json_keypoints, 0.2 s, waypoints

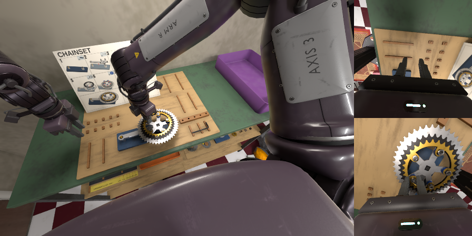R 448 6 947, 0 0 -100, -88 -48 0, 18. L 464 269 970, 0 0 -100, 100 0 0, 30. Base. Camera 124 -22 1389, 53 -19 -83, -33 -94 0
{"right": {"points": [447.6, 5.7, 1066.5, 464.3, 14.9, 946.5, 430.8, -3.4, 946.5]}, "left": {"points": [464.4, 269.0, 1089.6, 489.0, 269.0, 969.5, 438.9, 268.9, 969.7]}, "base": [0.0, 0.0, 0.000]}

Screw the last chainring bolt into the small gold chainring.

{"right": {"points": [447.4, 5.8, 1066.9, 457.8, 21.6, 946.8, 436.8, -10.2, 946.9]}, "left": {"points": [464.3, 268.8, 1089.8, 488.9, 268.8, 969.7, 438.8, 268.8, 969.9]}}
